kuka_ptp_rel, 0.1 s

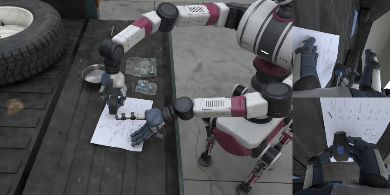R joints 117 30 67 41 114 77 55, 781 -342 80, 11 10 -99, -68 73 0, 27, tips 0 -23 145, 23 22 146, 0 22 146, -23 22 146. L joints 100 -6 75 49 23 20 77, 837 -187 77, 76 -54 -36, 29 -21 93, 126, tips 0 76 145, 23 -73 147, 0 -73 147, -23 -73 147. Torso joints 119. Camera 1270 353 882, -51 -53 -68, -73 69 2

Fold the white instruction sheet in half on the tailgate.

R: PTP_REL {A1 1.08, A2 2.30, A3 -0.19, A4 1.55, A5 -0.25, A6 0.51, A7 -0.41}
R: GRIP(12.2)
